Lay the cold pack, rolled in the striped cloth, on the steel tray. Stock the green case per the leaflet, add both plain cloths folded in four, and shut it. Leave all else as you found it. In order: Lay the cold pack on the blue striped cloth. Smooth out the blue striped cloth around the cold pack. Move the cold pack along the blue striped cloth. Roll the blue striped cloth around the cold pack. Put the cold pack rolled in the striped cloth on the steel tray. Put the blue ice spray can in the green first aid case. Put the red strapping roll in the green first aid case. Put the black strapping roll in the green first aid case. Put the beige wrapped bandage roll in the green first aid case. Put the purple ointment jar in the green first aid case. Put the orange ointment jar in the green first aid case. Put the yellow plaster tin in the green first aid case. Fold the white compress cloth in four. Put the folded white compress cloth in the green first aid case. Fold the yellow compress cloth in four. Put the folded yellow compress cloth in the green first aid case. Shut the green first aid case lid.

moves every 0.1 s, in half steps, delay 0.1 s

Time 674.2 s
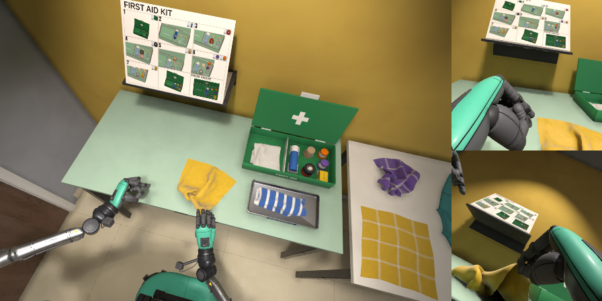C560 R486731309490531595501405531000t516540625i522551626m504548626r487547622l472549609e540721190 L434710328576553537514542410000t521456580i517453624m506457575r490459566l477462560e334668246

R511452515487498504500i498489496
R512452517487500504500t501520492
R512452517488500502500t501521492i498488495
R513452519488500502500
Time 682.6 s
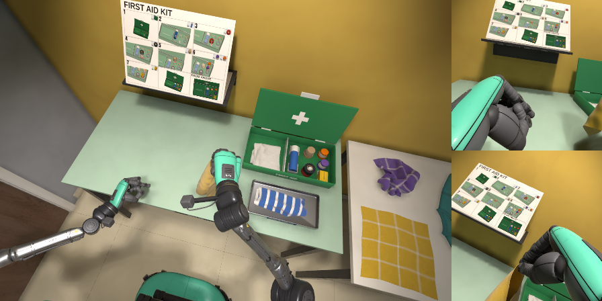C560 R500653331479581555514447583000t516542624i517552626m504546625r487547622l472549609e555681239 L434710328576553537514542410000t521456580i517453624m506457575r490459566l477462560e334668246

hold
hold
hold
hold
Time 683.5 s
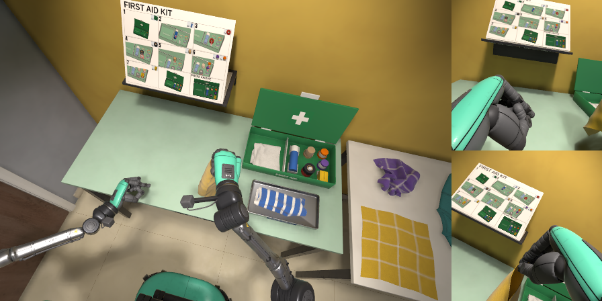C560 R500653331479581555514447583000t516542624i517552626m504546625r487547622l472549609e555681239 L434710328576553537514542410000t521456580i517453624m506457575r490459566l477462560e334668246

hold
hold
hold
hold
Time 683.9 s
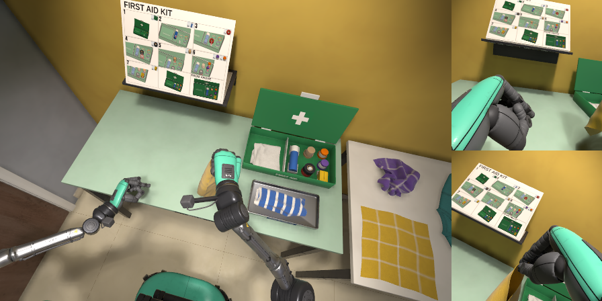C560 R500653331479581555514447583000t516542624i517552626m504546625r487547622l472549609e555681239 L434710328576553537514542410000t521456580i517453624m506457575r490459566l477462560e334668246

hold
hold
hold
hold
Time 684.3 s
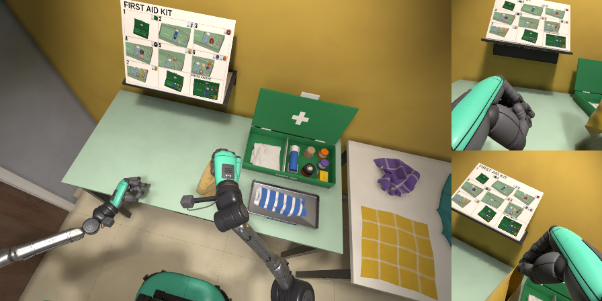C560 R500653331479581555514447583000t516542624i517552626m504546625r487547622l472549609e555681239 L434710328576553537514542410000t521456580i517453624m506457575r490459566l477462560e334668246

hold
hold
hold
hold
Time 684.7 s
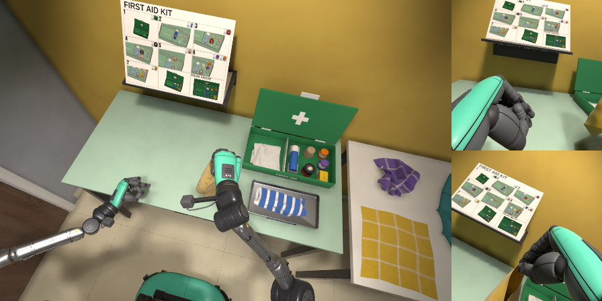C560 R500653331479581555514447583000t516542624i517552626m504546625r487547622l472549609e555681239 L434710328576553537514542410000t521456580i517453624m506457575r490459566l477462560e334668246

hold
Lt500500502i499496501
Lt499501516i498482504m500499511r500501505l500500501
Lt497518537i498463504m499488532r499500524l501502514
Lt495546541i503449501m498461547r498473550l499489539
Lt496551527i505457497m497441538r497446550l495457546
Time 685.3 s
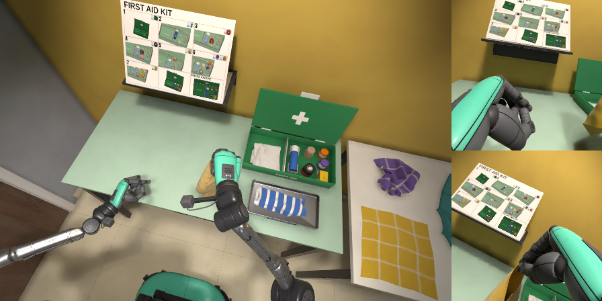C560 R500653330479581555514447583000t516542624i517552626m504546625r487547622l472549609e555681239 L434710328576553537514542410023t518472617i516422629m505445607r489459593l478464577e334668246

Lt497538507i503478497m499449518r498436529l494435527
Lt499518498i502488497l496450506
Lm501491499l499473494
Lr500494498l500491496
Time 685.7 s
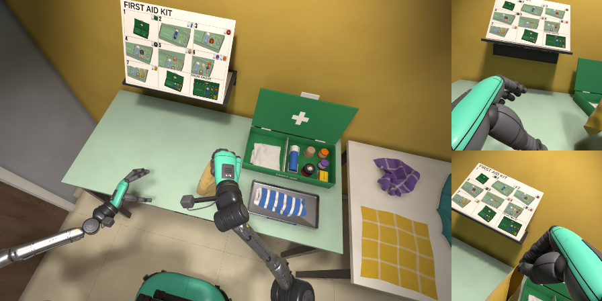C560 R500653331479581555514447583000t516542624i517552626m504546625r487547622l472549609e555681239 L434710328576553537514542410096t515510624i520398625m504395626r487397623l472403606e334668246

Lt500494501i501502501m500502500r500500499l500507503
L503500497499500498500t500489501i501508501m500508500r500507499l500507504
L509500495499498496500t500488501i500512501m500512500r500512500
L519500494498498494500t500488500i500511500m500512500r500512500l501506502
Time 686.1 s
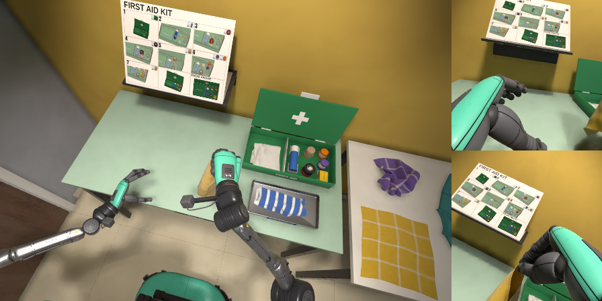C560 R500653331479581555514447583000t516542624i517552626m504546625r487547622l472549609e555681239 L435710328577552537515541410083t515501625i521404626m504402625r487401621l472405607e334669246

L529502491498500492500t500488500i500509499m500512500r500512500l500511502
L532504489497498490500t499488500i500509500m500512500r500512500l500513501
L532504487496498489500t500487500i500510500m500512500r500512500l500510500
L532504487496498489500t500489500i500512500m500512500r500512500l500509499
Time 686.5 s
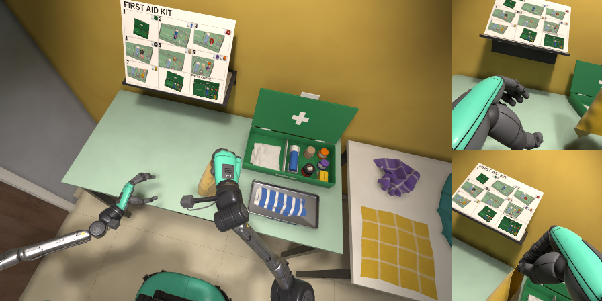C560 R500653331479581555514447583000t516542624i517552626m504546625r487547622l472549609e555681239 L441711326579549537518539410059t515489625i521415626m504415625r487415622l473419610e336673248

L532502489495500491500t500491500i500511500m500512500r500512500l500504500
L532502489495500491500t500501500i500501500m500501500r500506500
L532502487497498490500t500494499i500504499m500502499r500505500l500503500
L532504487497498490500t500499500i500504500m500503500r500502500l500502500e517522513
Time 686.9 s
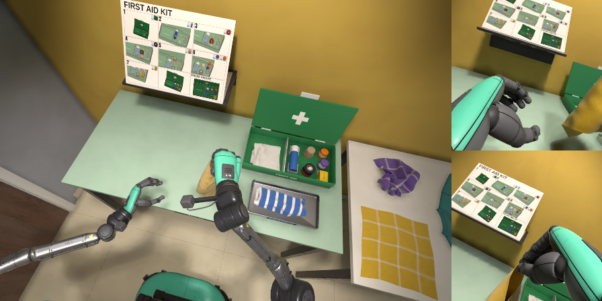C560 R500653331479581555514447583000t516542624i517552626m504546625r487547622l472549609e555681239 L448711323583543536522534409041t515481625i521424626m504424625r487427622l473425609e340680250

L532504489497498490500t500496500r500502500l500503500
L532502489497498490500t500499500i500501500m499500500l500501500
L532504487495500491500t501488498i500505499m500502499
L532504487495500491500t500499500i500501500m500502500
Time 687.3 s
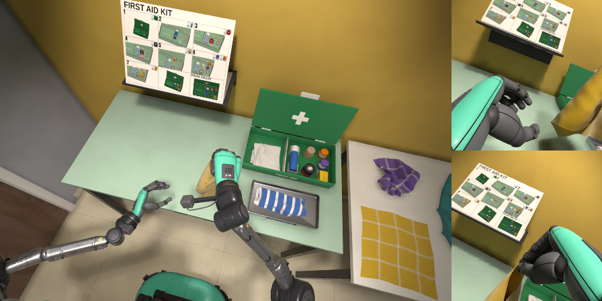C560 R500653331479581555514447583000t516542624i517552626m504546625r487547622l472549609e555681239 L455712321585538536525530408032t515475624i521429625m504428625r487429622l473427609e344685253

L532504487496498489500t500495499i500504500m500503500
L532504489496498489500t499505501i500499501m500501501
L532502489497498490500i500499500
L532502487497498490500
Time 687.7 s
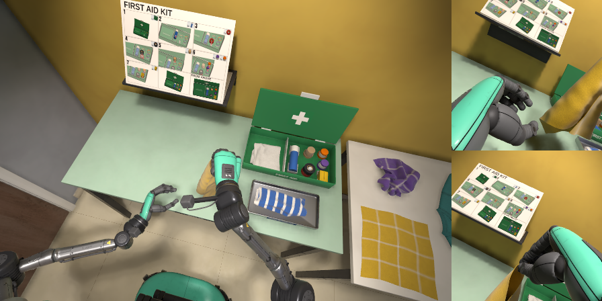C560 R500653331479581555514447583000t516542624i517552626m504546625r487547622l472549609e555681239 L462713319587533536529525407029t515475624i521431626m504430626r487429622l473427609e349692254

L532502487495500491500
L532502489495500491500
L532504489497498490500e528538495
L532504487497498490500e529546484
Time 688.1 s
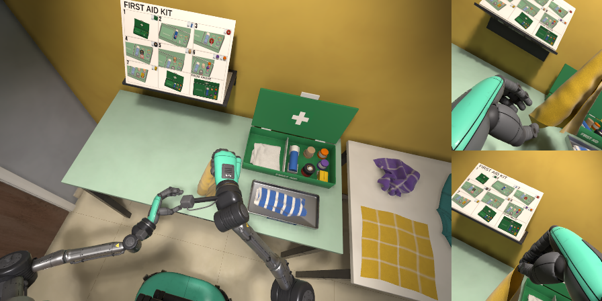C560 R500653331479581555514447583000t516542624i517552626m504546625r487547622l472549609e555681239 L469713316589528536531520407031t515476624i521430625m504430626r487429622l473427609e354698254

L532504487497498490500e531546479
L532502487497498490500e532544477
L530502488497498490500e534544474
R502500499 L523502493498500492500e527534479
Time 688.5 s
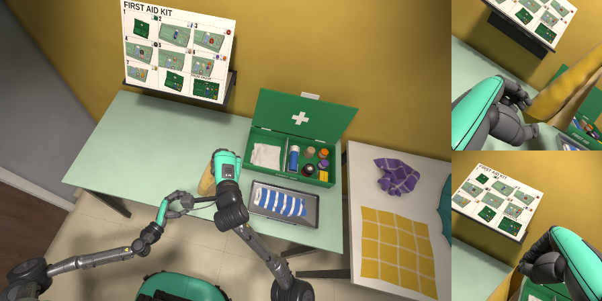C560 R500653330479581555514447583000t516542624i517552626m504546625r487547622l472549609e555681239 L476714314591522536533516407031t515476624i521430625m504430626r487429622l473427609e361708249

L513502496498500494500e518522484
Le508510491
hold
hold
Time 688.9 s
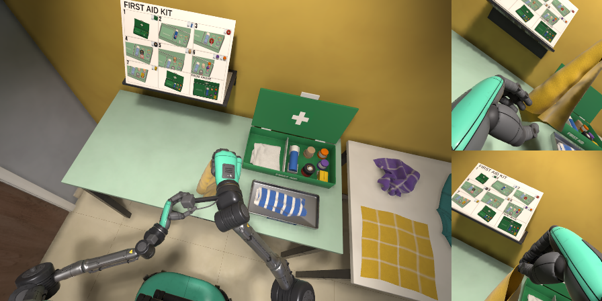C560 R500653331479581555514447583000t516542624i517552626m504546625r487547622l472549609e556682239 L478714313591520536534514407031t515476624i521430625m504430626r487429622l473427609e363711247

hold
hold
L504500501
L508500504
L513498506
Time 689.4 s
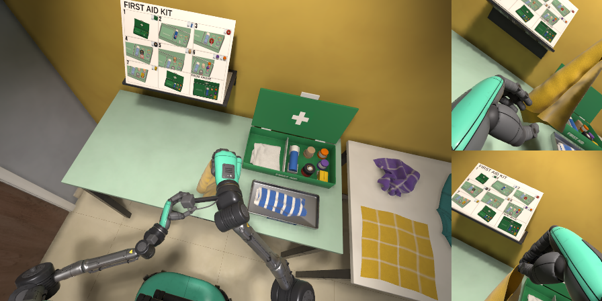C560 R500652331479581555514447583000t516542624i517552626m504546625r487547622l472549609e556682239 L478714313591520536534514407031t515476624i521430625m504430626r487429622l473427609e363711247

L518498509
L522498510
L522500510
L521500508
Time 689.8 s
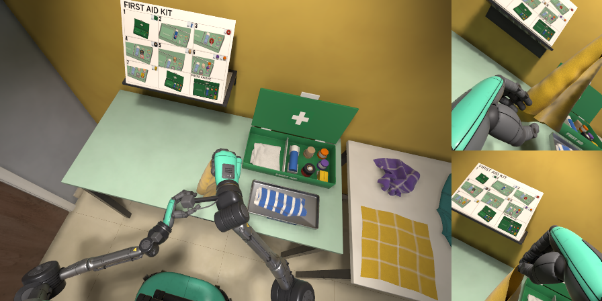C560 R500653331479581555514447583000t516542624i517552626m504546625r487547622l472549609e556682239 L482714315591520536534514407031t515476624i521430625m504430626r487429622l473427609e367712249

L520500508
L520498508
L520500508
L521502506
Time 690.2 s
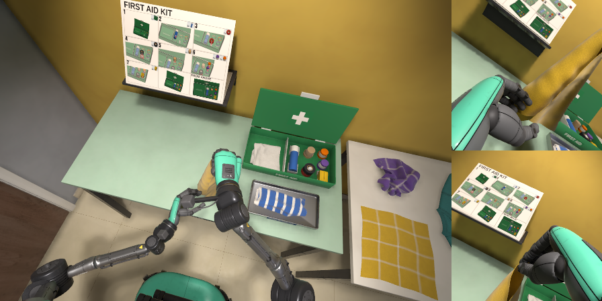C560 R500653330479581555514447583000t516542624i517552626m504546625r487547622l472549609e556682239 L486714317591520536534514407031t515476624i521430625m504430626r487429622l473427609e372714250

L520504504
L516504503
L509502503
L504500501
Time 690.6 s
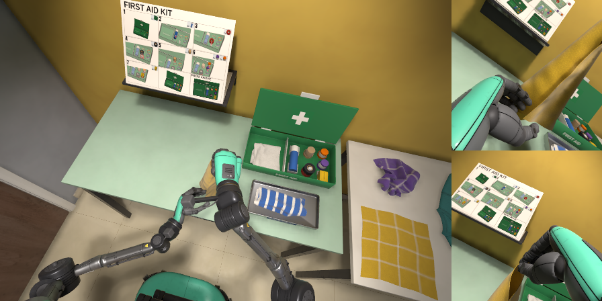C560 R500653331479581555514447583000t516542624i517552626m504546625r487547622l472549609e556682239 L491715318591520536534514407031t515476624i521430625m504430626r487429622l473427609e376716251

hold
hold
hold
hold
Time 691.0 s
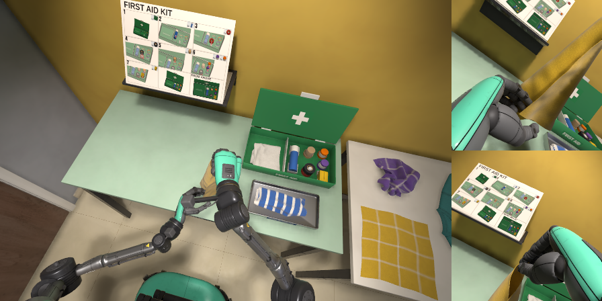C560 R500653331479581555514447583000t516542624i517552626m504546625r487547622l472549609e556682239 L491715318591520536534514407031t515476624i521430625m504430626r487429622l473427609e377716251

hold
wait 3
Lt500495500i500504500m500506500r500504500l500504500
Li500505500r500505500l500505500
Lt500495500i500505500m500506499r500505500l500505500
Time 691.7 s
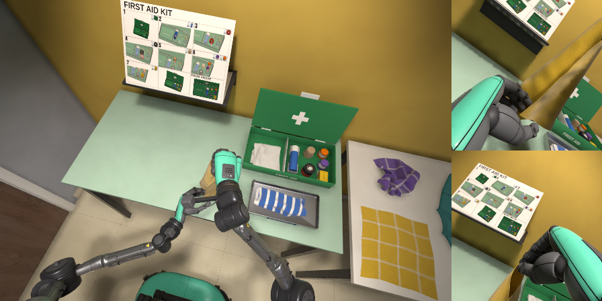C560 R500653331479581555514447583000t516542624i517552626m504546625r487547622l472549609e556682239 L491715318591520536534514407024t515473625i521433625m504434626r487432622l472431609e377716251

Lt500495500i500505500m500506499r500505500l500505500
Lt500496500i500505500m500506500r500505500l500505500
Lt500496500i500505500m500505500r500505500l500505500
Lt500495500i500505500m500505500r500505500l500505500
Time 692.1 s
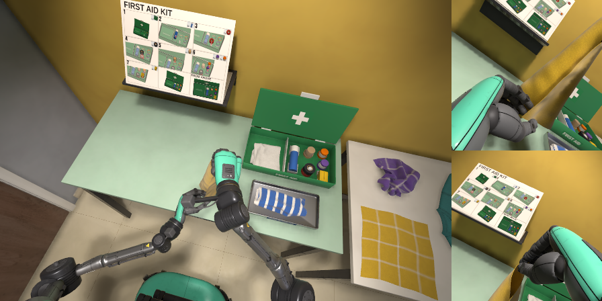C560 R500653331479581555514447583000t516542624i517552626m504546625r487547622l472549609e556682239 L491715318591520536534514407014t515468625i521438625m504440625r487437622l472436609e377716251

Lt500495500i500505500m500505500r500505500l500505500
Lt500495500i500506500m500505500r500505500l500505500
Lt500495500i500506500m500505500r500505500l500505500
Lt500495500i500506500m500505500r500505500l500505500
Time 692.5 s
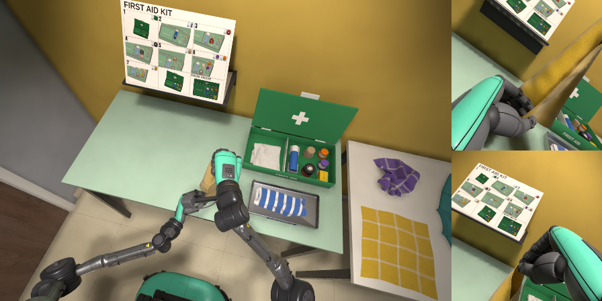C560 R500653331479581555514447583000t516542624i517552626m504546625r487547622l472549609e556682239 L491715318591520536534514407001t515462625i521446626m504447625r487444622l472443609e377716251

Lt500495500i500506499m500505500r500505500l500506500
Lt500493499i500507498m500505499r500506500l501506500
Lt500492499m500504499r500506500l501505500
Lt501489496i499506498m500503498
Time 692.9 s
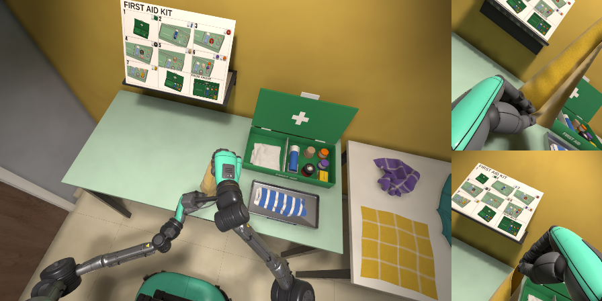C560 R500653331479581555514447583000t516542624i517552626m504546625r487547622l472549609e556682239 L491715318591520536534514407000t515462626i522448626m504450626r487450622l472449610e377716251

Lt502480492i498511496m501506497
Lt504471487i498517493m501509495
Lt504470487
Lt504471487
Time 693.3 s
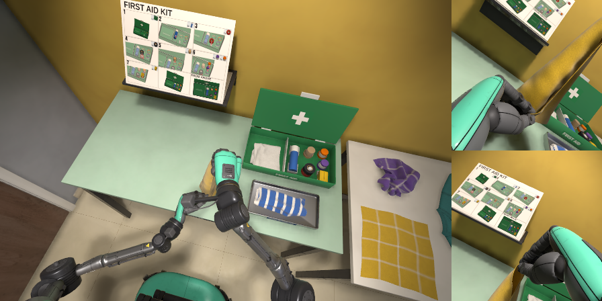C560 R500653331479581555514447583000t516542624i517552626m504546625r487547622l472549609e556682239 L491715318591520536534514407000t513459625i518448626m503452625r487453622l473451609e377716251

hold
hold
hold
hold
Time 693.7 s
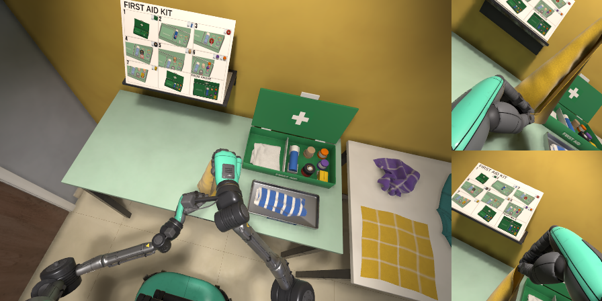C560 R500653331479581555514447583000t516542624i517552626m504546625r487547622l472549609e556682239 L491715318591520536534514407000t513458625i517448626m503452625r487453622l473451609e377716251

hold
hold
hold
hold
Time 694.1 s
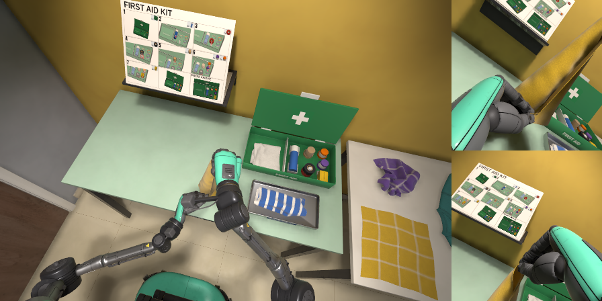C560 R500653331479581555514447583000t516542624i517552626m504546625r487547622l472549609e556682239 L491715318591520536534514407000t513458625i517448626m503452625r487453622l473451609e377716251

hold
hold
hold
hold
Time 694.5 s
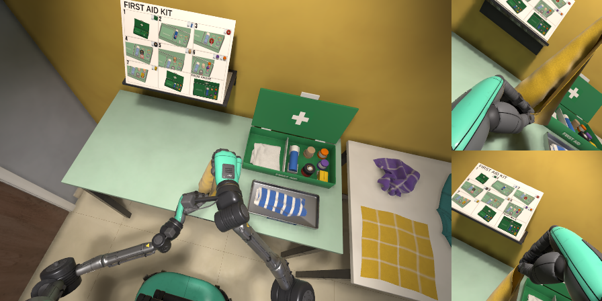C560 R500653331479581555514447583000t516542624i517552626m504546625r487547622l472549609e556682239 L491715318591520536534514407000t513458625i517448626m503452625r487453622l473451609e377716251

hold
hold
hold
hold
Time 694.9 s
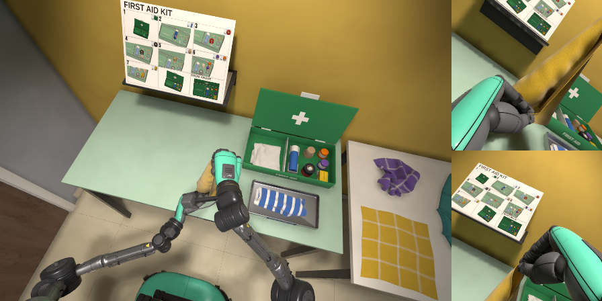C560 R500653331479581555514447583000t516542624i517552626m504546625r487547622l472549609e556682239 L491715318591520536534514407000t513458625i517448626m503452625r487453622l473451609e377716251

hold
R500498500499500498500 L494498502501500504500
R500498500500500494500 L487494504504500507500e487488511
R500500500499500490500 L473490507508498512500e475480513
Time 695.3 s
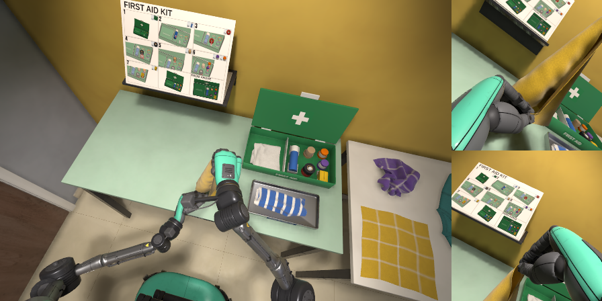C560 R500653331481581555513446583000t516542624i517552626m504546625r487547622l472549609e556681239 L490714319591522536533516407000t513458625i517448626m503452625r487453622l473451609e375714252

R500500500498500486500 L463486510514498517500
R499502498496498482500 L459482511515500520500
R499502498496498482500 L460480513516500522500i502517493
R500502500496500482500 L462478512516498522500
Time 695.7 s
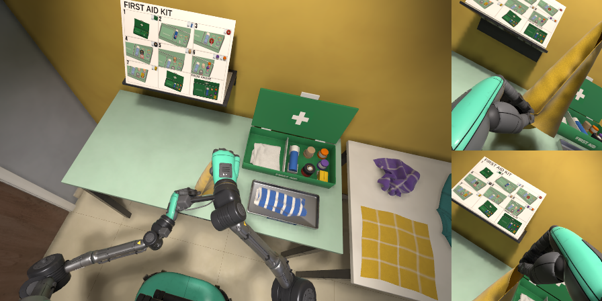C560 R500653330490584553506447585000t516542624i517552626m504546625r487547622l472549609e556678241 L481711321586531540531530410000t513458625i518449626m503452625r487453622l473451609e368709254

R500504500496500482500 L464478512515498520500
R502504499498500486500 L464478512515500520500
R502504499499502490500 L464476512515502520500e464464512
R503504497498506494500 L463476514513502521500e464460512
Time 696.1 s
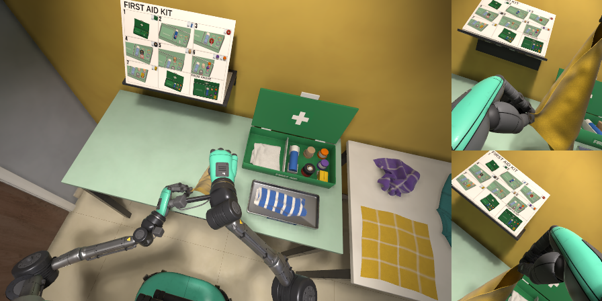C560 R501654330499586552501448586000t516542624i517553626m504546625r487547622l472549609e555676242 L473707324581539544525544414000t514458625i519449626m503452625r487453622l473451609e360703256

R501504497497510497500 L463474514513502521500e466458511
R502504499497510499500t502526488 L465472514513502521500
R501506497496510501500 L465472516511502522500
R503506497496510501500 L467470515511502522500
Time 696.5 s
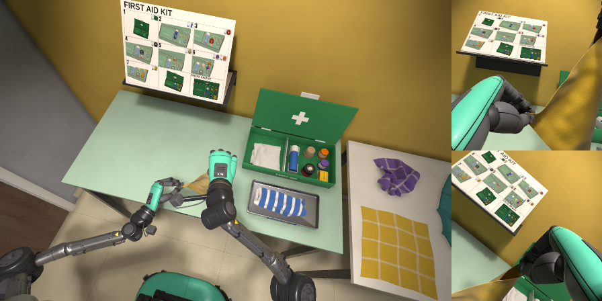C560 R502655330504587549507450587000t517543624i517553626m504546625r487547622l472549609e554676243 L465702327575547547516555418000t513458624i519449626m503452625r487453622l473451609e353694258

R503506497498510501500 L467470515511504522500
R503508495498510501500 L469468514511504522500
R503508495497510499500 L471466514511502522500
R503510497497512499500 L473468513511502522500
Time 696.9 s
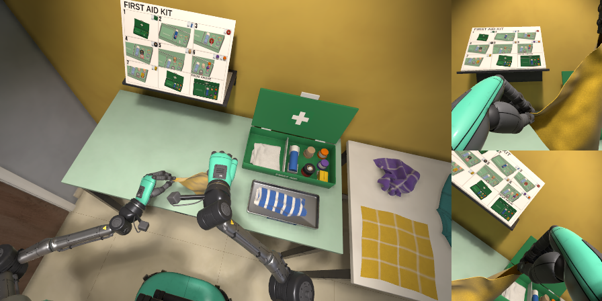C560 R502657329507588548513452587000t518544624i517554626m505543623r487547622l472549609e553676244 L458696331567555549504564423000t513458624i519449626m503452625r487453622l473451609e347685258

R503512497496514501500 L477466512511502520500
R504514494496514501500 L478464511506502519500
R504516494498516501500 L481462513504502518500
R504522494498518501500 L481460513504500518500
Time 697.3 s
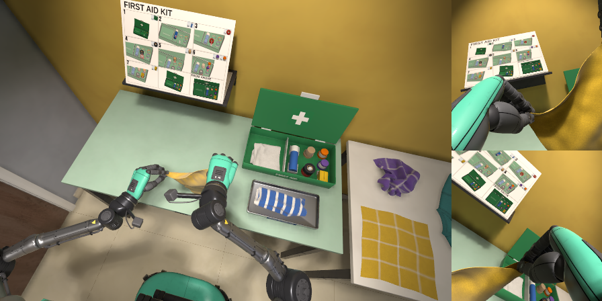C560 R503660328511589545523454586000t519544624i517554626m505542623r487547622l472549609e552676245 L453688334560561551494568427000t513458624i519449626m503452625r487453622l473451609e344677259

R504526494496518501500 L481460513504500518500
R506528494496520501500 L483458512504500518500
R506530494496520501500e495502504 L485456511504500518500
R506532494496518501500 L487454511504500520500
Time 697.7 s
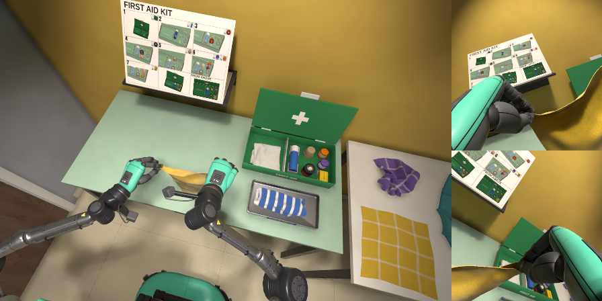C560 R505666326517590541535456583000t519544624i517554626m505541622r487547622l472549609e550678246 L449680336552567553485568428000t513457624i519449626m503452625r487453622l473451609e342671259

R506532494497516499500 L489454510504500518500e498468507
R503526495497514499500 L494464506502500514500
R501514496498508501500 L495478504501500508500
R501506497498504501500 L498492501
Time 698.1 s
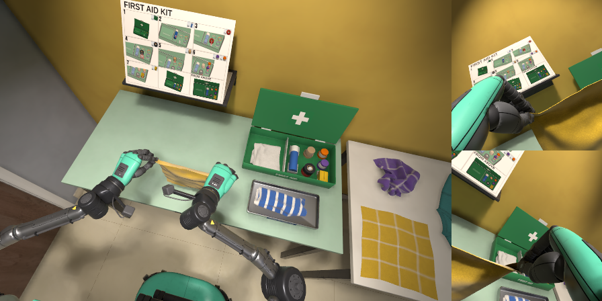C560 R506672325520591537543458580000t519544624i517554626m505541622r487547622l472549609e549679246 L447673338545571554478567429000t513457624i519449626m503452625r487453622l473451609e342666261

hold
hold
hold
hold
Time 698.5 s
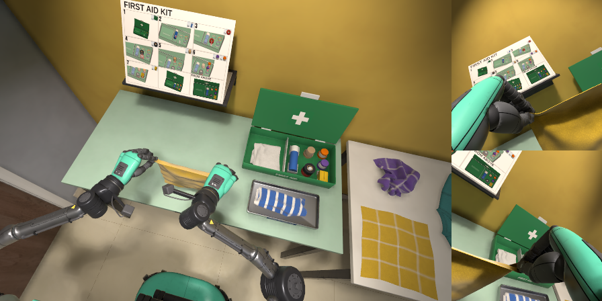C560 R506672325521591537544458580000t519544624i517553626m505541622r487547622l472549609e548679246 L447672338544571554478567429000t513457624i519449626m503452625r487453622l473451609e342666261

hold
hold
hold
hold
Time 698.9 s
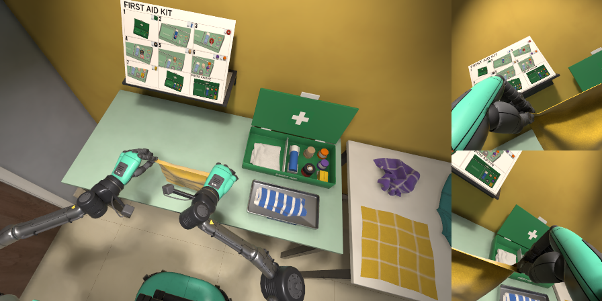C560 R506672325521591537544458580000t519544624i517553626m505541622r487547622l472549609e548679246 L447672338544571554478567429000t513457624i519449626m503452625r487453622l473451609e342666261

hold
hold
hold
hold
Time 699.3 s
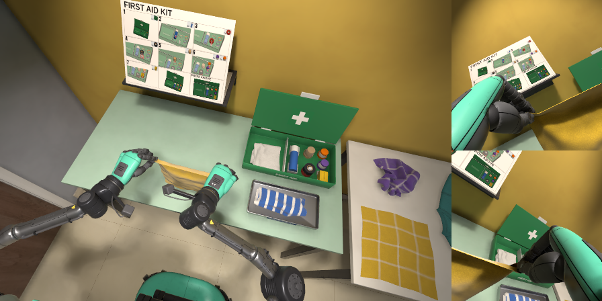C560 R506672325521591537544458580000t519544624i517553626m505541622r487547622l472549609e548679246 L447672338544571554478567429000t513457624i519449626m503452625r487453622l473451609e342666261

hold
hold
hold
hold
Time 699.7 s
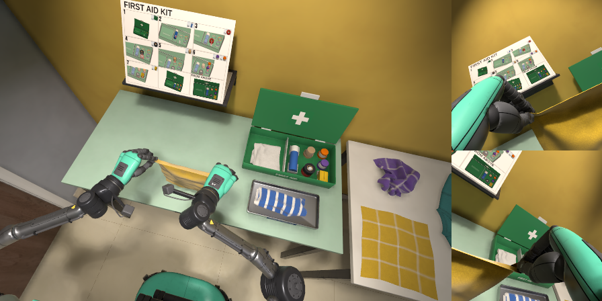C560 R506672325521591537544458580000t519544624i517553626m505541622r487547622l472549609e548679246 L447672338544571554478567429000t513457624i519449626m503452625r487453622l473451609e342666261

hold
hold
hold
hold
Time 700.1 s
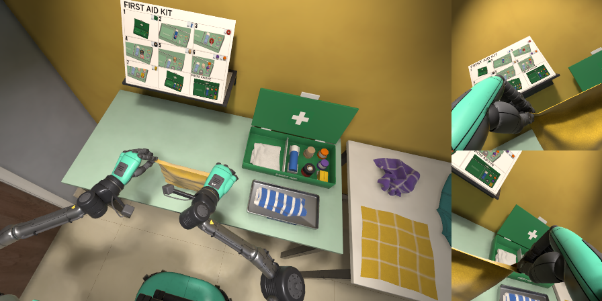C560 R506672325521591537544458580000t519544624i517553626m505541622r487547622l472549609e548679246 L447672338544571554478567429000t513457624i519449626m503452625r487453622l473451609e342666261

hold
hold
hold
hold
